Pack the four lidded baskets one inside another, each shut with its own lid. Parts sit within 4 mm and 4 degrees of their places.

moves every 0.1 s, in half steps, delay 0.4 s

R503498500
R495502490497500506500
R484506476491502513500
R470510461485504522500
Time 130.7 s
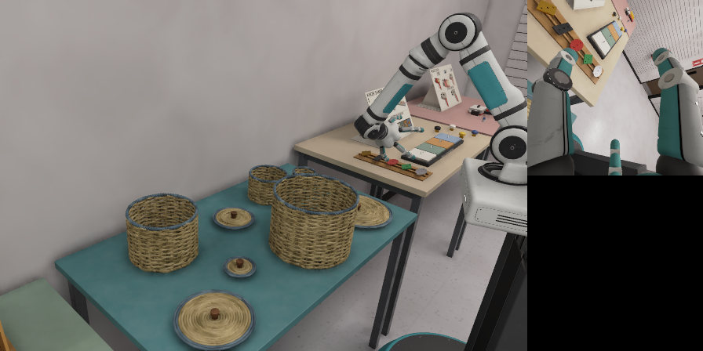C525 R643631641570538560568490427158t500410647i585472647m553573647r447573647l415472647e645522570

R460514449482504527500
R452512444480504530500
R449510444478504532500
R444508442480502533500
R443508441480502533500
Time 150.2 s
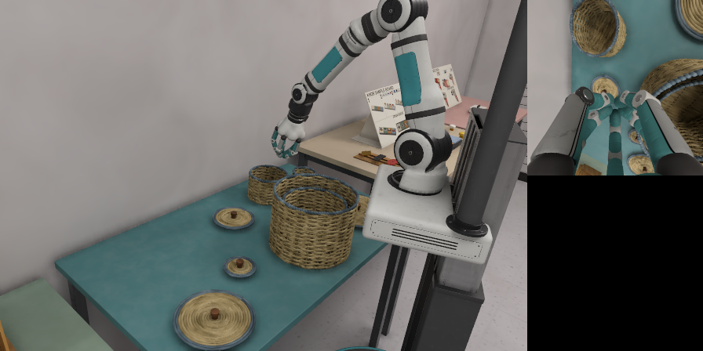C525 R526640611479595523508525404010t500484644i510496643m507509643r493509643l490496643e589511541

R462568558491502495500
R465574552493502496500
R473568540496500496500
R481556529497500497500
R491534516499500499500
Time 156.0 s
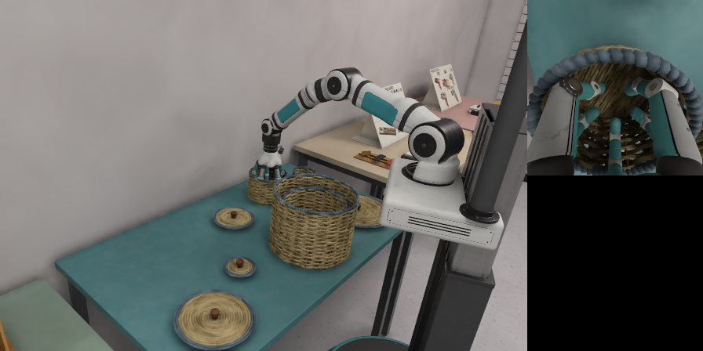C525 R519694657500600500508500400053t500462647i535488646m519527646r481527646l466489646e573570595

R501436496t500488501i509498501m508505500
R504408490
R507392484500498500500
R511388477t500498501i502501500m505507501r495507501l497501500
R515392467499498499500i502503499m506509501l495501499
R519398457499498499500i503504499m506509502r495507500l493501499
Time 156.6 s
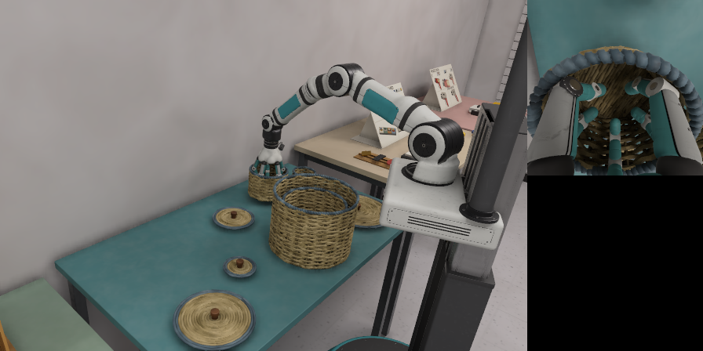C525 R519687657500600500508500400053t500464646i536488647m520528646r480527646l465488647e574565593

R521402448499496499500i505502499m507509502r495506500
R526408437500496500500i507500500m509508502r494505500l491498501
R530416430500496500500i510497501m510505501l489496502
R534424423499494499500
R536434415499494499500
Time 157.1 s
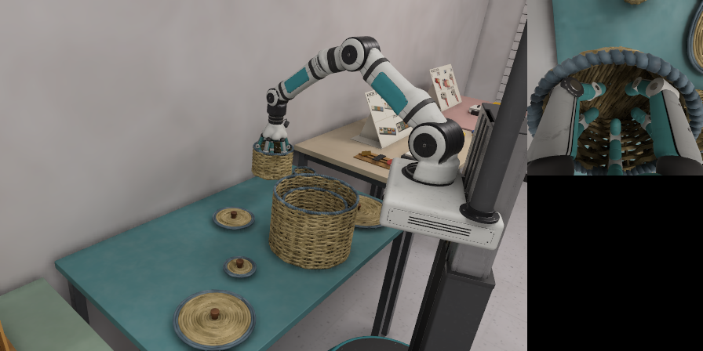C525 R522659649500600500510500400055t500464647i534490646m519530646r480529646l466490646e580542584

R538444410499492499500
R540452405499492499500
R542462403499490499500
R544470401499490499500
R544480398499488499500
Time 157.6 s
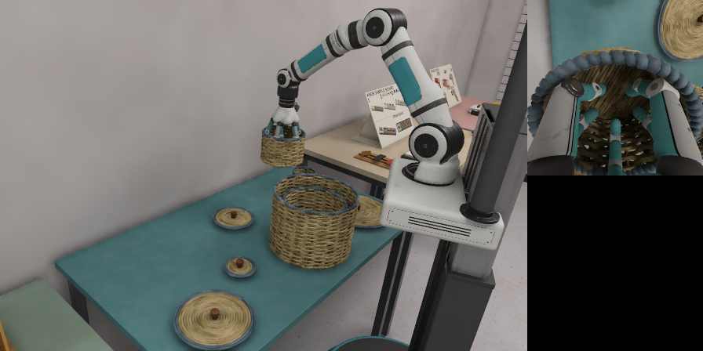C525 R530637630499600501514501401056t500465647i534490646m523530648r480528646l465490647e591521568

R544488398499486499500
R544496398497486500500
R544504398497486500500
R545514400499484499500
R542520405500482500500
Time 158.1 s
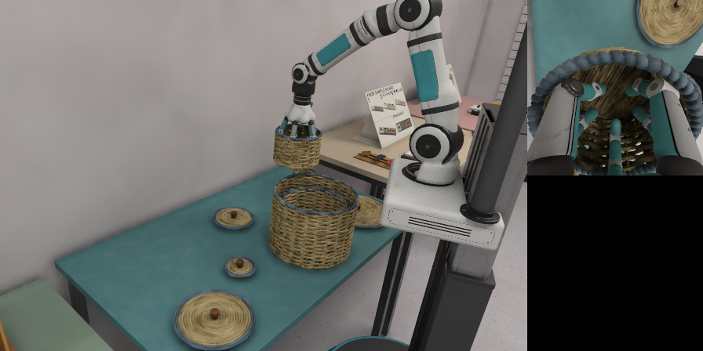C525 R542628603500600501523501403056t500465647i535490646m523530648r480528646l465490647e606508549

R533524424499484501500
R525522447497488500500
R513512474
R504502493
hold
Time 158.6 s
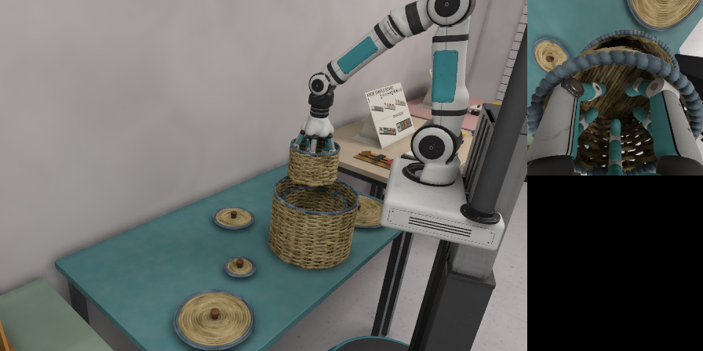C525 R553630576500600501537501407056t500465647i535490646m523530648r480528646l465490647e620503534

hold
hold
hold
hold
R503500503
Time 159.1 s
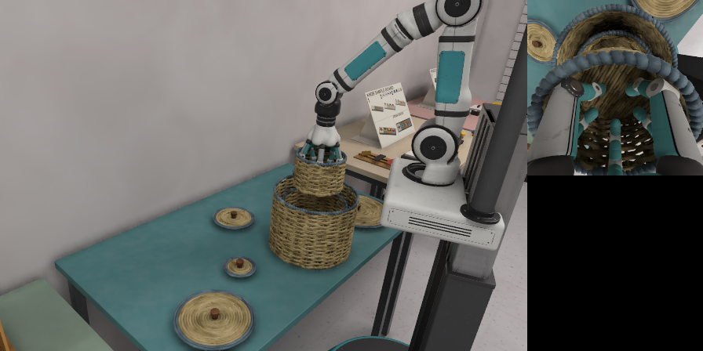C525 R556634569500600500542500409056t500465647i535490646m523530648r480528646l465490647e623503532

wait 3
R500528503
R500562503
R502590504
R500602503
R501608501
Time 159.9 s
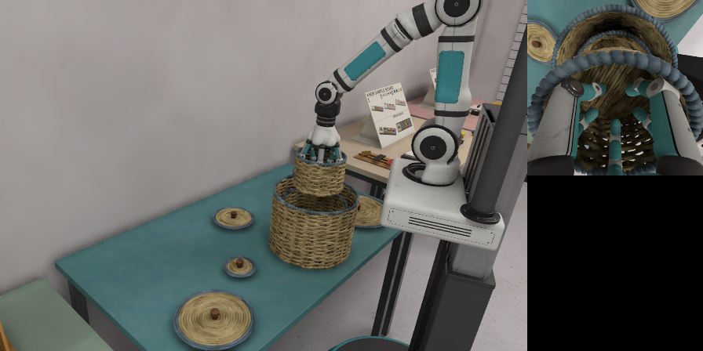C525 R556634569500600500542500409056t500465647i535490646m523530648r480528646l465490647e622503533

R503608500
R503608500
R503606500
R503588500
R503568500
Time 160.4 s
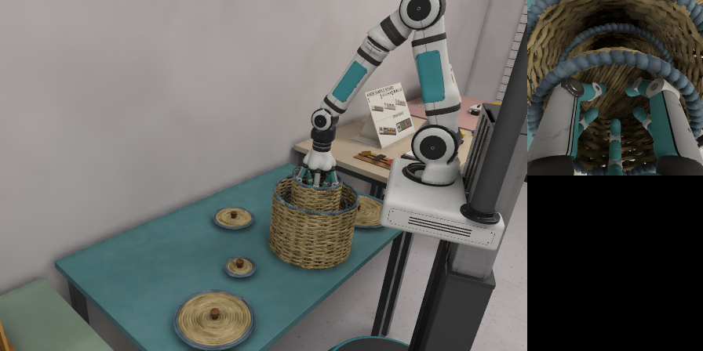C525 R556658569500600499542499409056t500465647i535490646m523531648r480528646l465490647e602508544

R503542500
R503524500
R503508500
hold
Ri504496501r495506501l497497499
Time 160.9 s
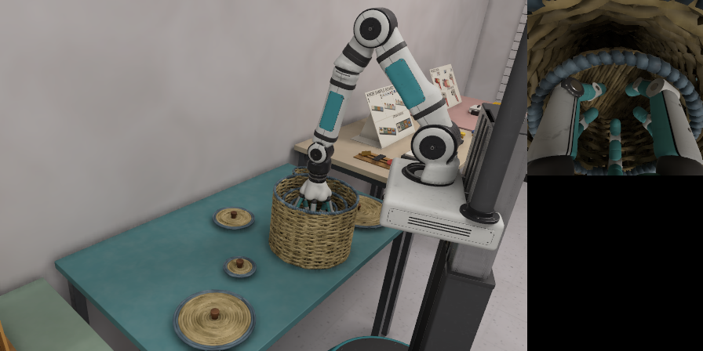C525 R556684569500600499542499409056t500464647i535490646m523531648r480528646l465490647e579523557

Ri505494501m505504500r493508501l496496499
Rt500502500i499499501m497497499r500500501l502500500
Rt500505500i496501500m495494499r502497500l504500501
Rt500509500i493503500m493492499r504494500l507502501
Rt500511500i490503500m492490499r506491500l510503500
Rt500511500i489503500m492490500r507491500l511504500
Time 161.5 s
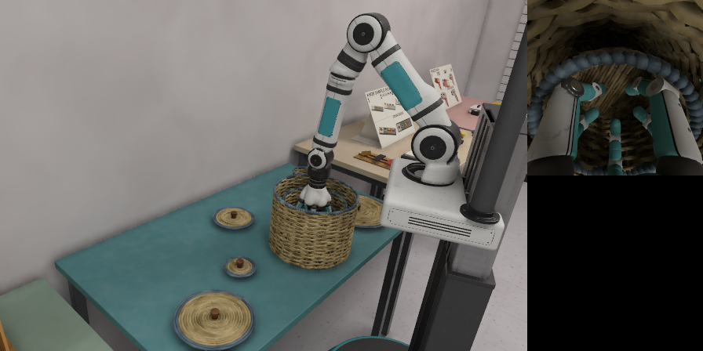C525 R556688569500600500542500409056t500465647i535489647m523530648r480529646l467490646e577526558

Rt500505500i490503500m497496500r504494500l505502500
Rt500504500i495502500m497496500r503496500l505502500
R501494501t500504499i495502498m496495498r503496498l506502498
R503476500t500512494i486505492m490486492r509487492l516505492
R503454500t500501500i498501500m500499500r501499500l502500500
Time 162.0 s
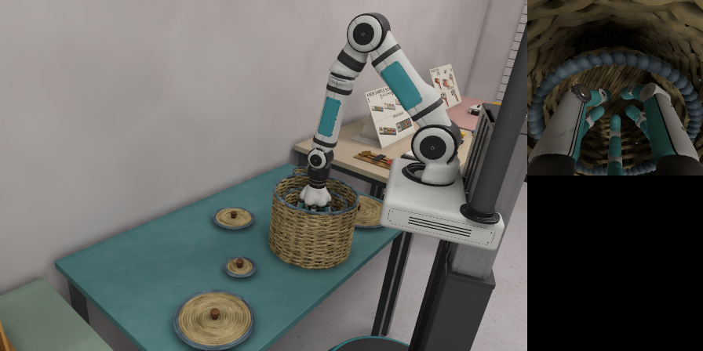C525 R556687569500600500542500409031t500478647i525492647m514519647r486520647l476492647e577526558

R503428503t500497501m502503502
R502408507501502501500i506498504
R503398520503506503500
R505400535503512506500
R506410555506516508500
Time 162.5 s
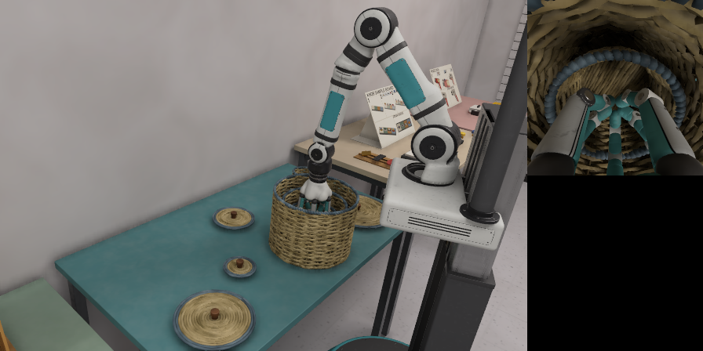C525 R556680569500600500542500409013t500485644i515495644m508511644r491512644l486495644e581522556

R506422569509520511500
R505438585510522515500
R507452595513524515500
R507468603513524512500
R507480606513524512500
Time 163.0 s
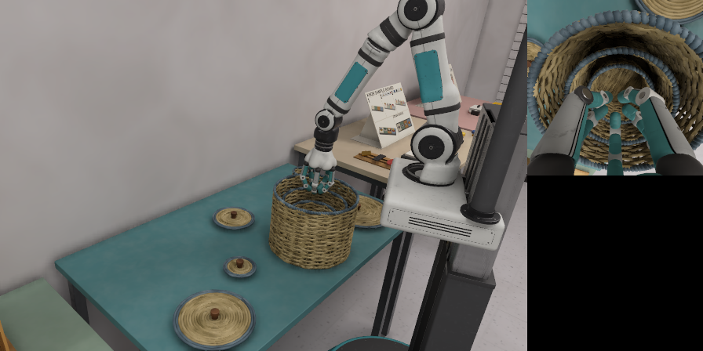C525 R557655579494600504533506406023t500480646i519494647m511516647r489516646l482494646e604508545

R506492607513522512500
R506500607513520510500
R506508607510518507500
R506514607507518504500
R507520606506516503500
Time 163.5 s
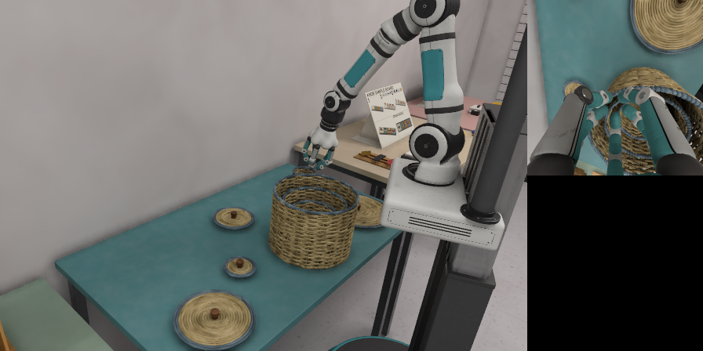C525 R558645606483597518509519402023t500480646i519494647m511516647r489516646l482494646e613506546

R506524605504514501500
R506530605501514499500
R505536603499512499500
R506540602497510497500
R506542599496510496500
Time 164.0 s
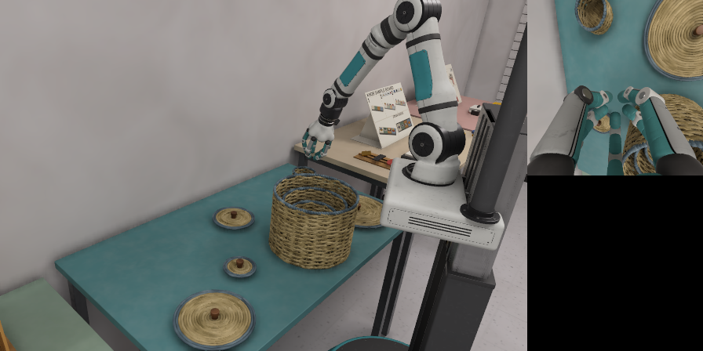C525 R559648636482595526493526404023t500480646i519494647m511516647r489516646l482494646e608511561

R506546596496510496500
R506550593494510497500
R506554590493508496500
R505558588493506496500
R504562583493506496500
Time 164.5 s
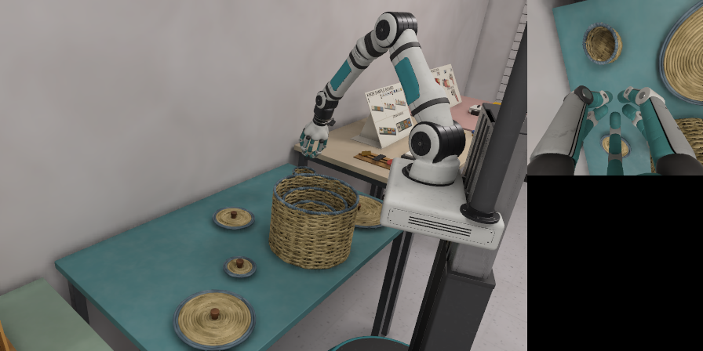C525 R560659664487596525483522404023t500480646i519494647m511516647r489516646l482494646e602525582

R505562576493506496500
R505554559494506497500
R503540541496504499500
R501520520
hold
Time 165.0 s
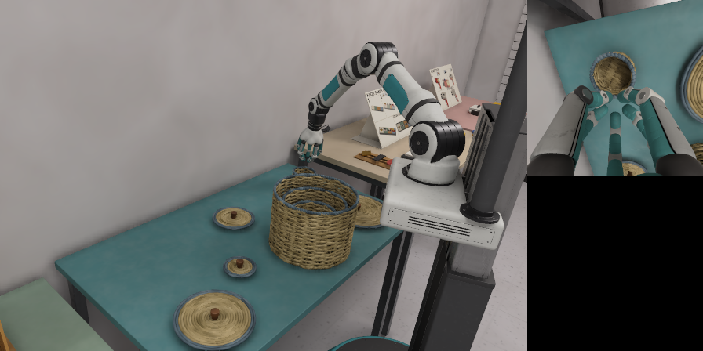C525 R562675688493598517477515404023t500480646i519494647m511516647r489516646l482494646e598549601

hold
R501496499
hold
Rt500508499i501500502m500501502r500501502l499501502
Rt500522497i503501505m501502505r501500503l498503504
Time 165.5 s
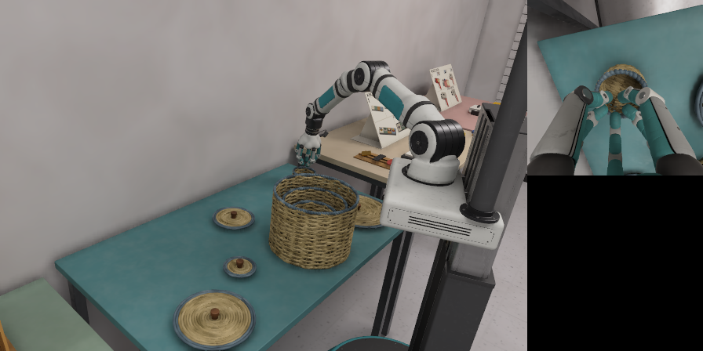C525 R562683696494599514475512404023t500480646i519494647m511516647r489516646l482494646e597565608

Rt500535490i503502506m503505507r499505507l488502509
Rt500537485i505502506m502504506r496509508l493503506
Rt500524487i501503503m502504504r499504505l499504503
Rt500512492i498502501m499499501
Rt500505496i499501500m499498500l503502500
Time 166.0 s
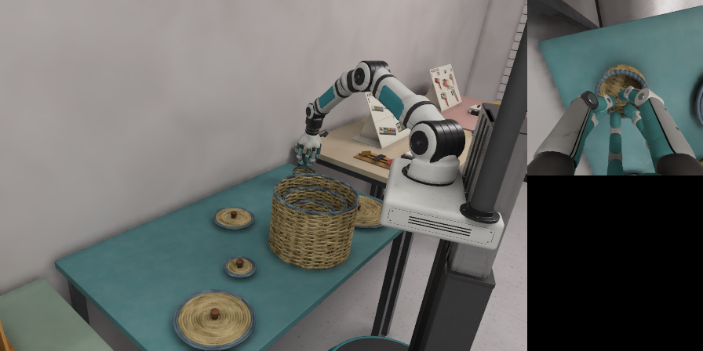C525 R562683696494599514475512404017t500493645i522494650m513518650r488517649l479495650e597565608

Ri501500501m499498500l500500501
R500498497499500499500
R499506499490500496500
R500516500481500493500l499500500
R500528500481500493500l501500499
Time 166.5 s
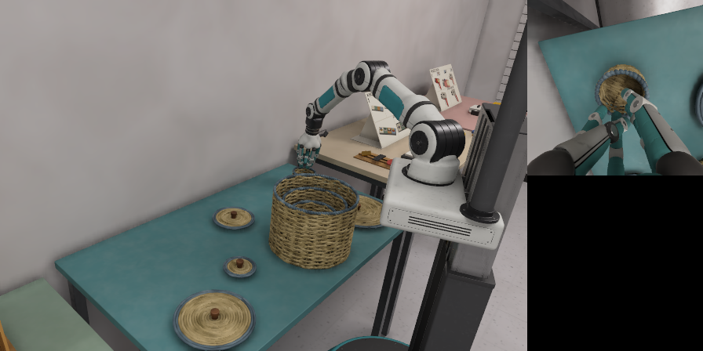C525 R562683696494599514475513404034t500525631i524497655m514521655r487522655l475499655e597565608

R500532500486498495500
R500528497493498496500l501500499
R501522496l502500499
R503510497500500500500l494498501
hold
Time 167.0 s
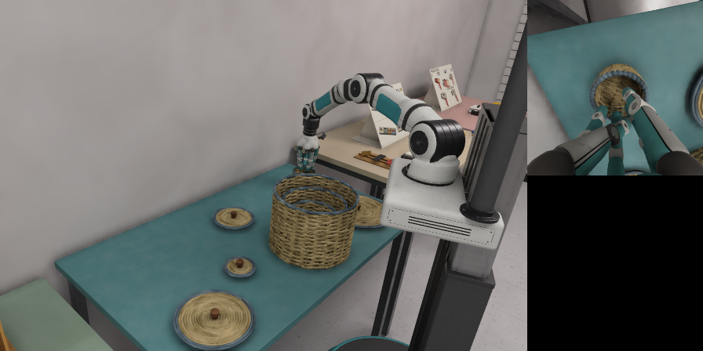C525 R562688696499600502476502403035t500526630i526496656m514521655r487522655l477499655e596576610

hold
hold
hold
R500496497
R500496494
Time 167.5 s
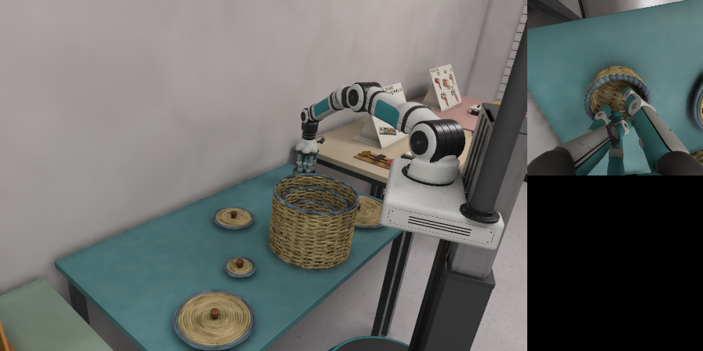C525 R562692696500600500476500403035t500526630i526496656m514521655r487522655l481500654e596584611

R500496494
hold
hold
Ri504494501m504504500r494503500l496492502
hold
Ri505495501m504505500r494504501
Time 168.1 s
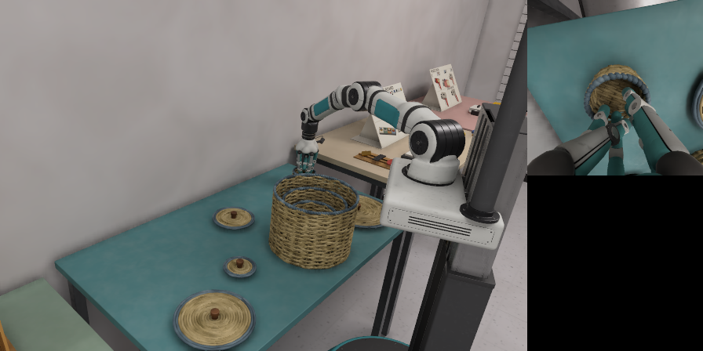C525 R562692696500600500476500403035t500526630i526496656m514521655r487522655l480500654e596583611

Ri505497500m506509501r492510502l495497501
Ri506498500m508511502r491512502l494498501
Ri506498500m509512502r493510501
Ri509497501m508511501r494509500l494498501
Ri511496501m506508500r494508500
Ri511494501r491509500
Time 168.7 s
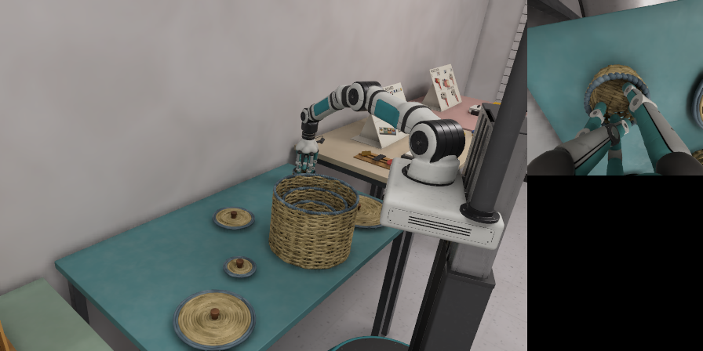C525 R562692696500600500476500403047t500526630i531490657m520527656r479529657l478493656e596583611

Ri510491501m505507500r487510500l494498501
Ri510487501m506508500r485508500
Ri510486501m507509500r483506500
Rl494498501
R501494499
R500488497
R500464494
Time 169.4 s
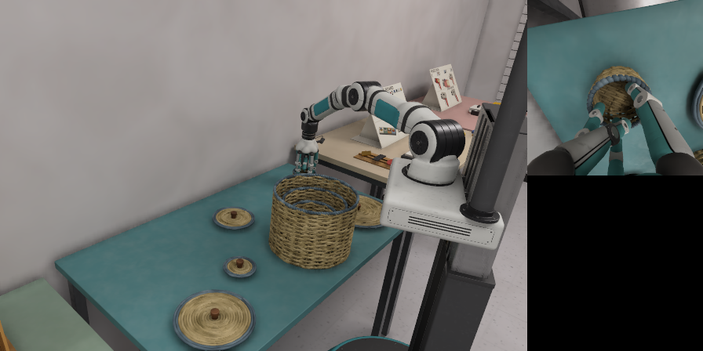C525 R562692696500600500476500403059t500526630i534492657m526537657r477535657l475492656e596583611

R500438489
R501418473
R500412453500498500500
R498410438500496500500
R498416429499494499500
R495424424499494499500
